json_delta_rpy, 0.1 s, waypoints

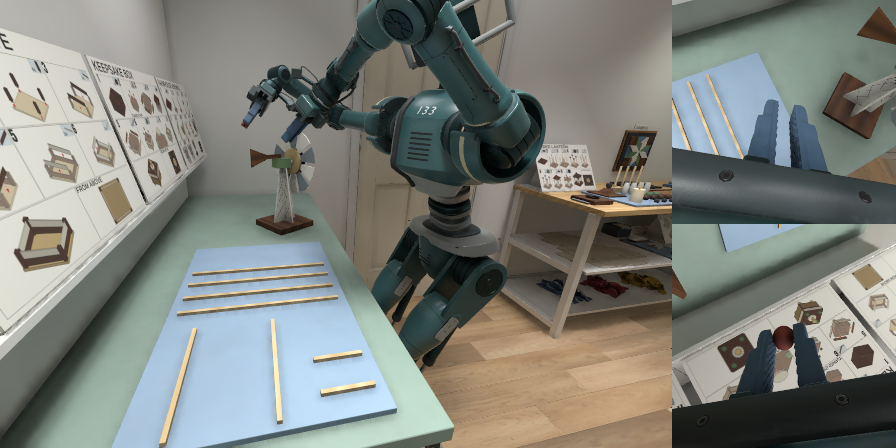R 499 -323 1170, 57 46 -68, -15 87 46, 18. L 405 -136 1141, 54 -43 -72, -66 -75 -4, 13. Base. Camera 566 710 1209, -32 -88 -34, -94 33 4

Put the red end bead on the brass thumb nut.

{"right": {"position": {"x": -0.7, "y": 0.4, "z": -0.1}, "grip": 0.00}, "left": {"position": {"x": 0.0, "y": -0.3, "z": -0.6}, "rotation": {"roll": 0.1, "pitch": -0.4, "yaw": -0.2}}, "base": {"forward": -8.1, "left": -24.2, "turn_left": -6.2}}
